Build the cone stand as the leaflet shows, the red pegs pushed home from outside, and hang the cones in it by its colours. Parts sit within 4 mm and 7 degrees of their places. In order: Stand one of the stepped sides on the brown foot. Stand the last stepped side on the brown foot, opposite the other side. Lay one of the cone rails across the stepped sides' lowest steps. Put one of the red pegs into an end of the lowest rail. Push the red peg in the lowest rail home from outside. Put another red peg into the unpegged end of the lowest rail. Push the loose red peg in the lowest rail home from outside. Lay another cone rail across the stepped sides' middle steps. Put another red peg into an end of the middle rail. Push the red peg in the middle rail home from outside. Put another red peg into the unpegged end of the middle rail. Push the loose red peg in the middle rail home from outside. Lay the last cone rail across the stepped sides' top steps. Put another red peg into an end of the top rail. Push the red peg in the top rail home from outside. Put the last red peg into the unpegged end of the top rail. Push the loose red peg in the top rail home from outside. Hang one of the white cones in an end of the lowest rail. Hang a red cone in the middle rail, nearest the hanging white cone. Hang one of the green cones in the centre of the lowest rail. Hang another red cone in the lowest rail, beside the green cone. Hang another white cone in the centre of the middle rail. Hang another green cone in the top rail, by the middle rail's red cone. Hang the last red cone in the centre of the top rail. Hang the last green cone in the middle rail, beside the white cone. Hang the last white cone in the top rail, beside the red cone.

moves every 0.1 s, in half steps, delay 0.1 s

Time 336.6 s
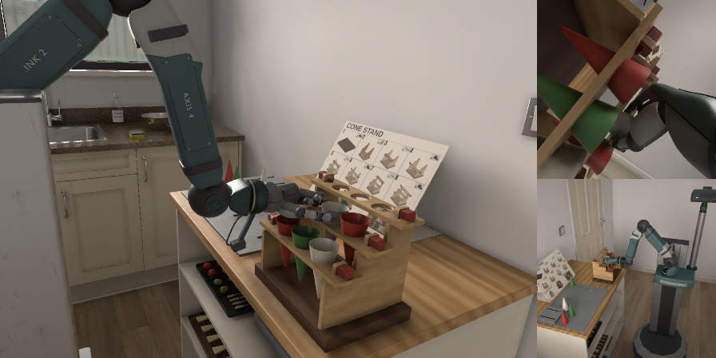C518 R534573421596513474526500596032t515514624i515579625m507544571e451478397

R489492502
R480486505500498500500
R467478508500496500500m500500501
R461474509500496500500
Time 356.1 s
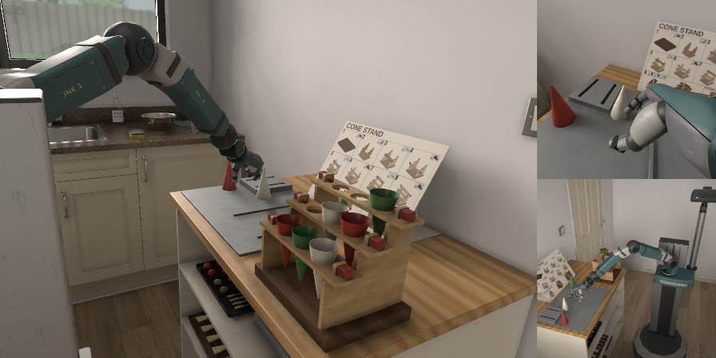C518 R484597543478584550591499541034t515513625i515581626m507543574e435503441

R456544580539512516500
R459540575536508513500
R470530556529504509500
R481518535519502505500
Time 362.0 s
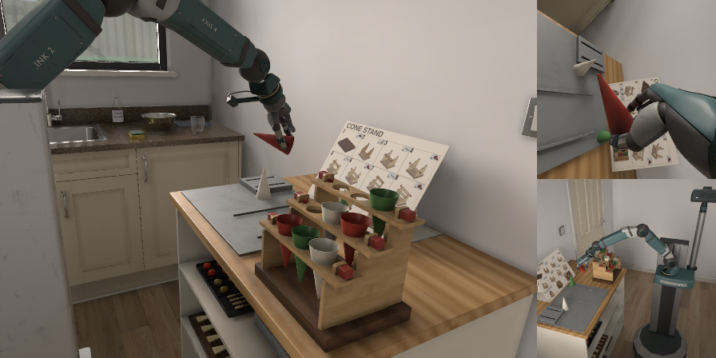C518 R517556499536593490530499595029t516516624i515577625m507543571e435476415

R549474409490482458500
R550474411491488459500
R550476411492492457500
R551476409492494457500
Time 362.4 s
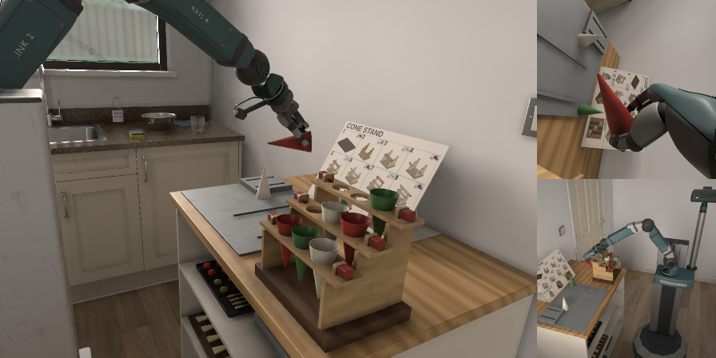C518 R528550480564576490516499599029t516516624i515577625m507543571e432468405

R551476409492498457500
R553476410494502457500
R553478410494504457500
R553478410492506457500
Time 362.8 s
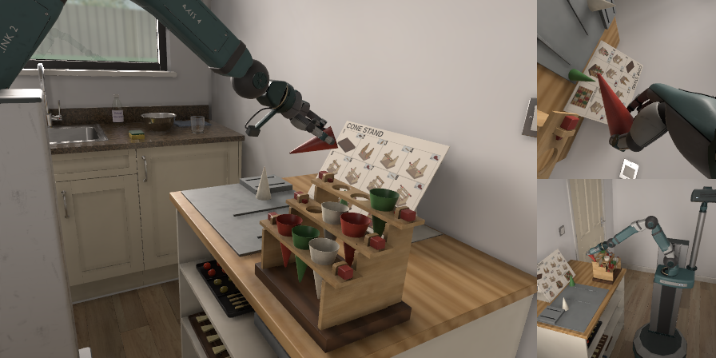C518 R539544462585552489513499599029t516516624i515577625m507543571e431465398

R555478410492508457500
R554478412492510457500
R554478412492512457500
R554478414490514458500
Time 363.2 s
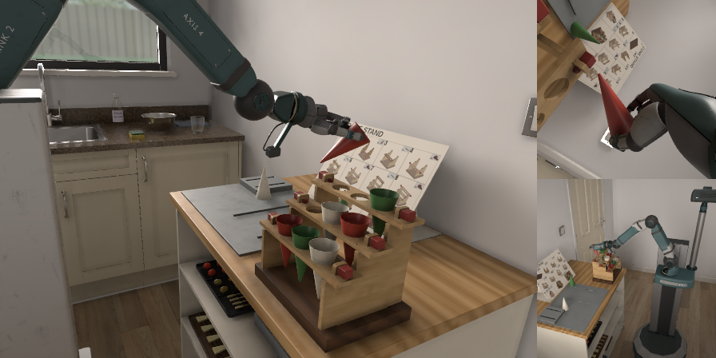C518 R550538444596522482519500598029t516516624i515577625m507543571e435466394

R553482418489514460500
R540500436491512469500
R527522455495508480500
R511548478497504489500
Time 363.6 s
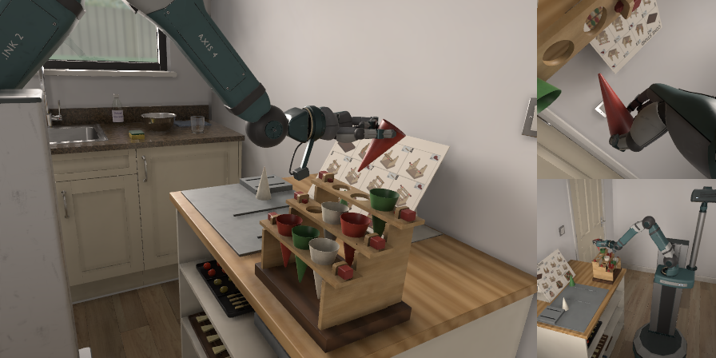C518 R560534428596495472528500596029t516516624i515577625m507543571e443471392

R497564495
R485566503
R476558506500498500500
R475546508
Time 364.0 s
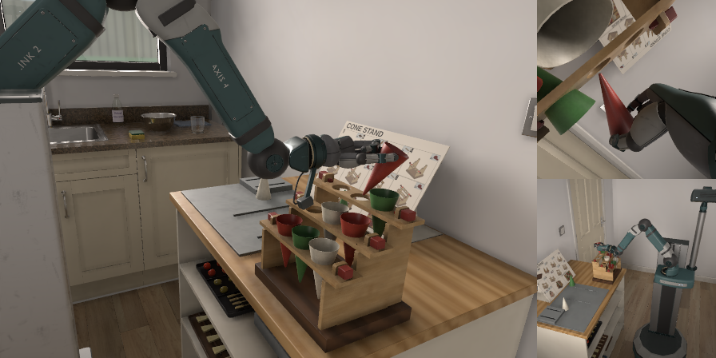C518 R561545425595489471529500596029t516516624i515577625m507543571e450477394

R482536508500498500500
R491522504
R496506501
R494496501501500502500
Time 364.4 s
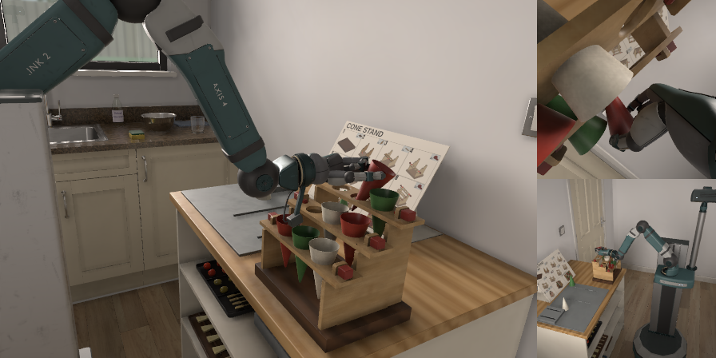C518 R557553427595489472528500596029t516516624i515577625m507543571e453480396

R487490503501498504500
R485488504501498504500
R483488504503498505500
R483486504503498505500
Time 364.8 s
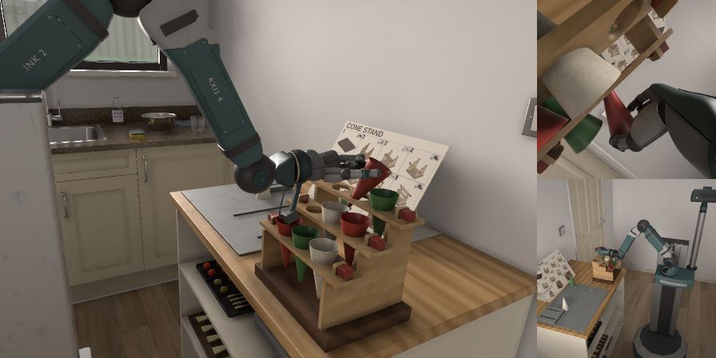C518 R554552427596492473527500596029t516516624i515577625m507543571e451478396

R483486504502498507500
R482488506501498506500
R484488506501498506500
R485490504502498511500
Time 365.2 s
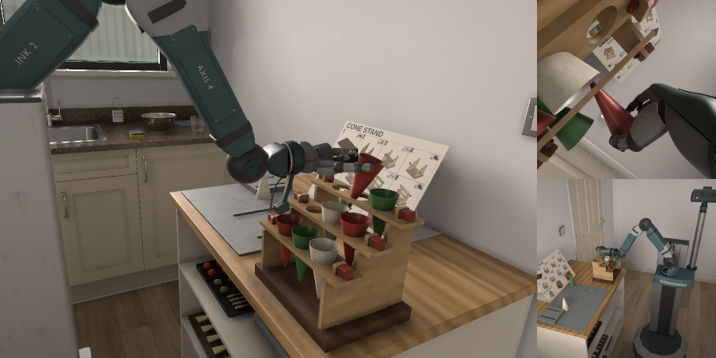C518 R551549428597496474526500597029t516516624i515577625m507543571e447474395

R485490504503498513500
R483490504505498514500
R483494504504500515500
R487496503504500515500
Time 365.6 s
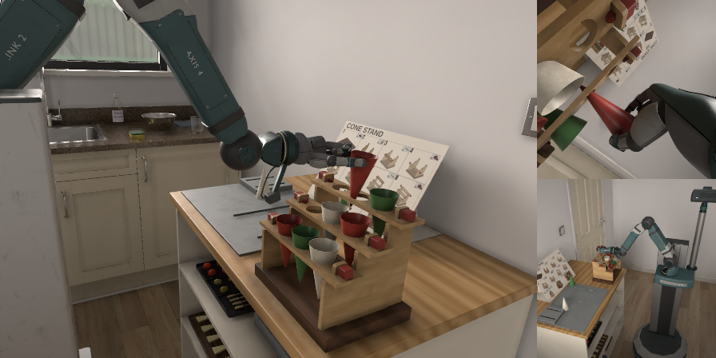C518 R547548429597505475525500597029t516516624i515577625m507543571e441470394

R489494502503500513500
R491496502
R496498501
hold
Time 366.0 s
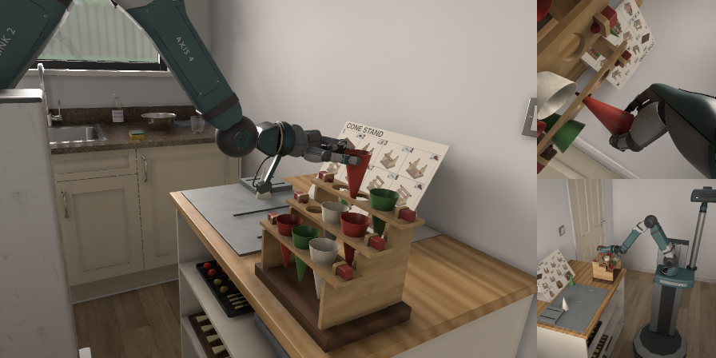C518 R545547430596514476524500597029t516516624i515577625m507543571e437467392

hold
hold
R504512499
R508526500501500502500
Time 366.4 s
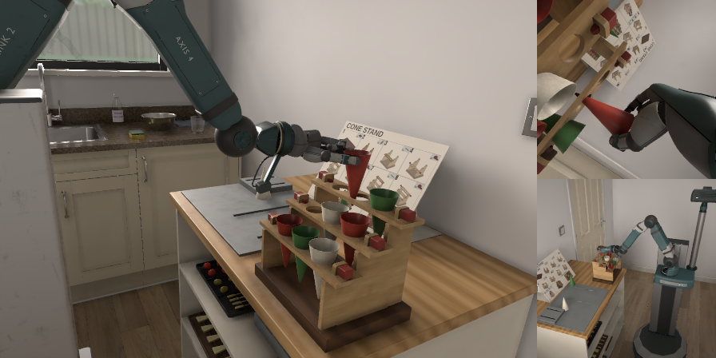C518 R545547430596514476524500597029t516516624i515577625m507543571e437467392

R515544499501502502500
R517552496501502502500
R513550497
R509540498
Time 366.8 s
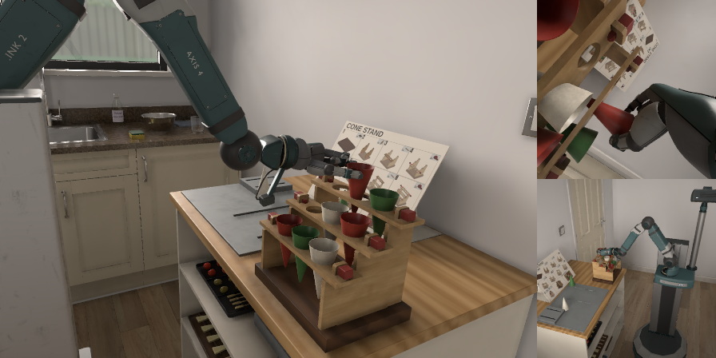C518 R548555429596515475525500597029t516516624i515577625m507543571e443471394

R504528499
R502520500
R500510500502500500500t500501500i500499500
Rt500499500i500501500
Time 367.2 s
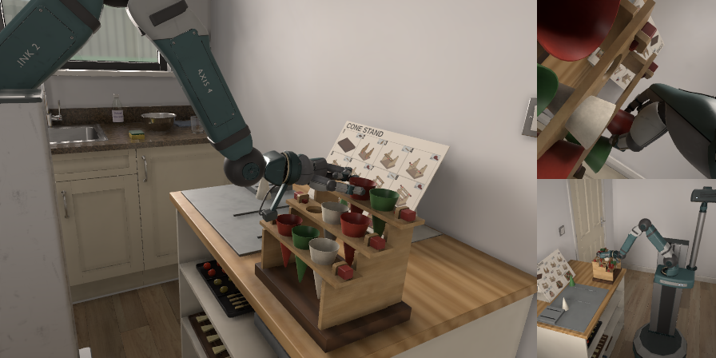C518 R549562429595516475526500597029t516516624i515577625m507543571e448475396

R498500500500500500500t500498500i500502500
Rt500498500i500502500
hold
R498498501i500501500m500500501
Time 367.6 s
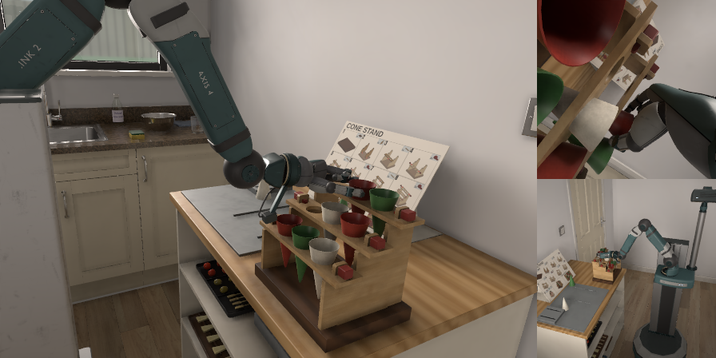C518 R549562429595516475526499597031t516515624i515579625m507543571e448476396

R491492502i500501500m500500502
R481486504500498500500m500500503
R467478508500496500500
R460472511500496500500
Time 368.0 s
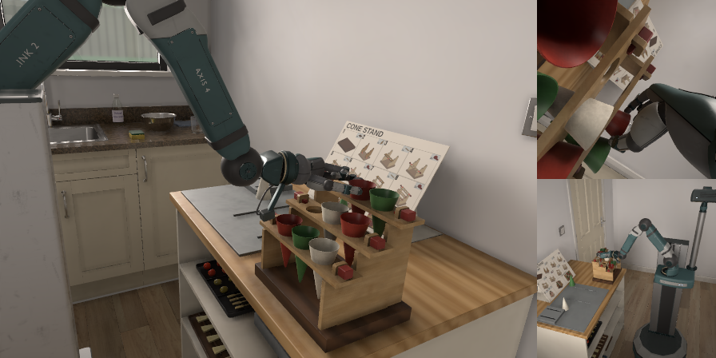C518 R547561429596516475525499597032t515514624i515580625m507543573e446474396

R465474508500496500500
R474480506
R487490503500498500500
hold
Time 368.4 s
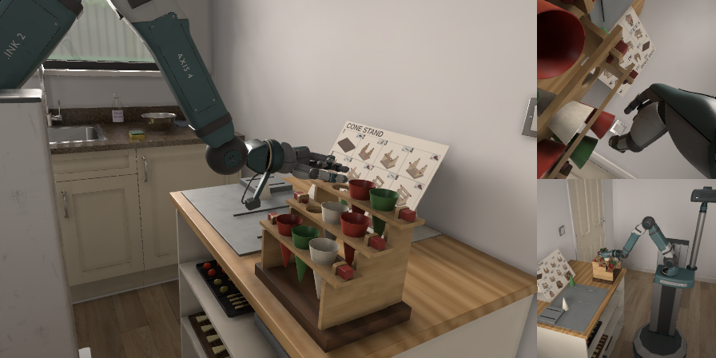C518 R540556431596516478522499597033t515514624i515580625m507543574e440469395

hold
hold
hold
R500500500 B504500500
B517500500
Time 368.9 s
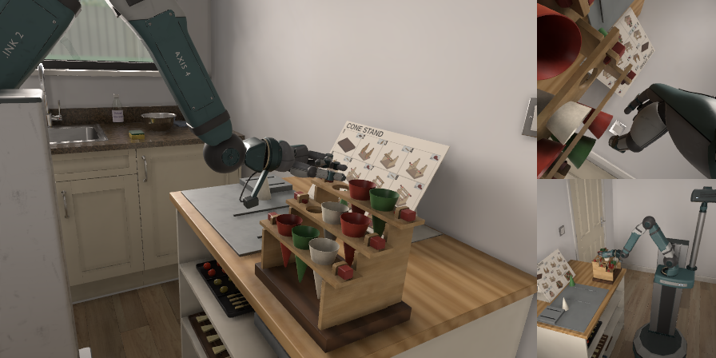C518 R539556431596516478522499598033t515514624i515580625m507543574e440469394

B533500500
B546500501
B550500501
B547500501
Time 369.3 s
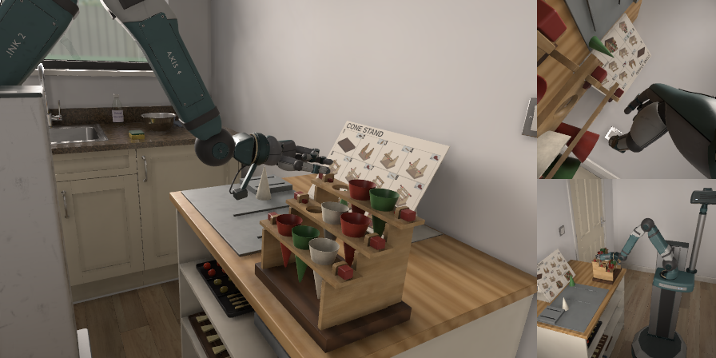C518 R532556445596516478522499598033t515514624i515580625m507543574e434469405

B536500500
B519500500
hold
hold
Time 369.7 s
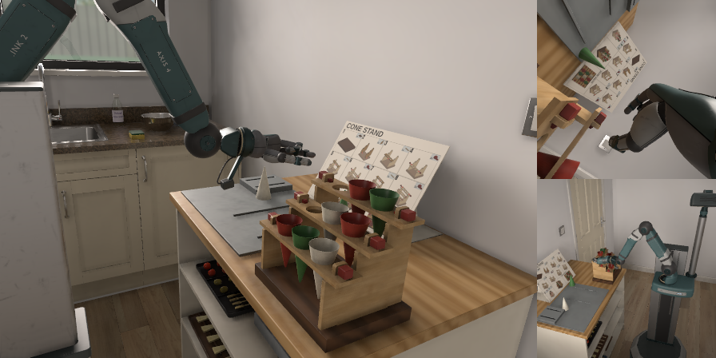C518 R525556456596516478522499598033t515514624i515580625m507543574e426469418

hold
hold
hold
hold
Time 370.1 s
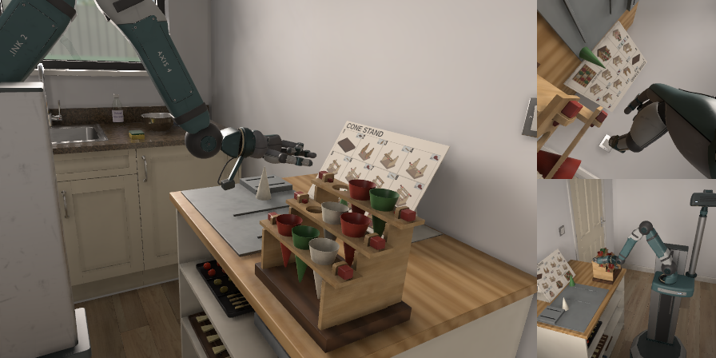C518 R526556455596516478522499598033t515514624i515580625m507543574e426469418

hold
hold
hold
hold
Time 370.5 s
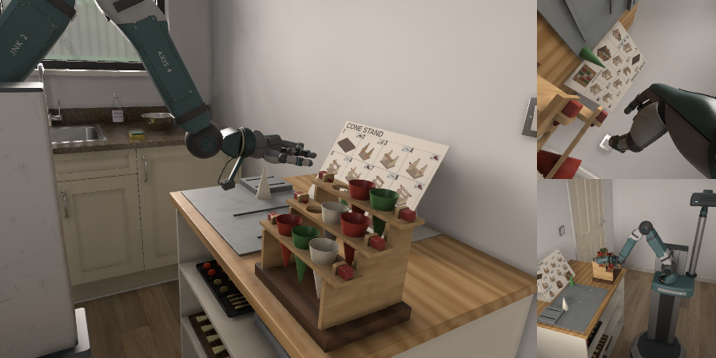C518 R526556455596516478522499598033t515514624i515580625m507543574e426469418

R503498505502500509500t500498500i500501500
R507494512504500517500
R518488521508502533500i500501500
R526484529513506548500
